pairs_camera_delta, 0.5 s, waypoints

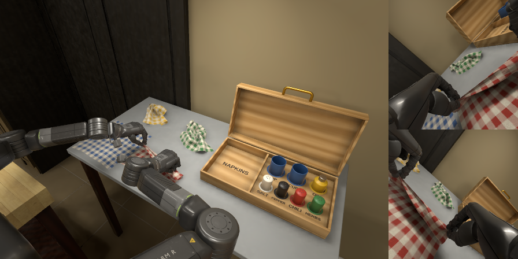R -88 151 866, 27 57 78, 48 -78 40, 0, tips 15 36 125, 23 47 125, 6 48 126, -10 43 56, -22 42 51. L -231 57 1000, 23 60 76, -73 62 -27, 0, tips 16 -36 125, 23 -49 125, 8 -49 126, -10 -43 56, -22 -42 51. Base. Camera 724, -1 -79 -62

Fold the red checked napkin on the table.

R: position x=-27 y=+36 z=-7 rotation rx=+4.7 ry=+3.8 rz=-0.8 grip=+1 thumb thumb_x=+2 thumb_y=+24 thumb_z=-9 index index_x=-3 index_y=-8 index_z=-3 middle middle_x=-1 middle_y=-11 middle_z=-6 ring ring_x=+0 ring_y=+0 ring_z=+0 little little_x=+0 little_y=+0 little_z=+0 | L: position x=-25 y=+31 z=-5 rotation rx=+5.3 ry=+3.7 rz=-3.1 thumb thumb_x=+1 thumb_y=-19 thumb_z=-7 index index_x=-2 index_y=+7 index_z=-3 middle middle_x=-2 middle_y=+9 middle_z=-5 ring ring_x=-1 ring_y=+0 ring_z=+1 little little_x=+0 little_y=+0 little_z=+0 | base forward=+0 left=+0 turn_left=+0.0
